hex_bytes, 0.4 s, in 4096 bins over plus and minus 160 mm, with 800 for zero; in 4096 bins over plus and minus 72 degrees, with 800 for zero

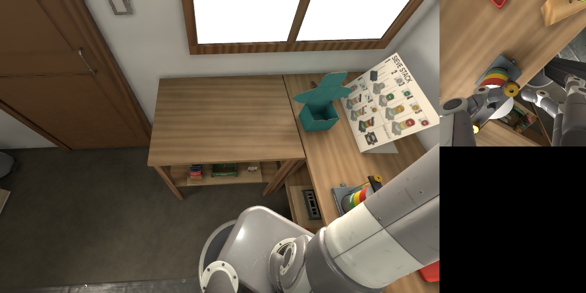R 580 665 98, -6 100 -6, -73 -8 -67, 32, tips 0 -30 158, 30 108 170, 0 26 161, -30 108 170. Base. Camera 874, 0 88 48, 100 0 0

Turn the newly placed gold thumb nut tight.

80A7FC8027FC86E2E9C7E80080080080087A7A380080080080087E79E800800800
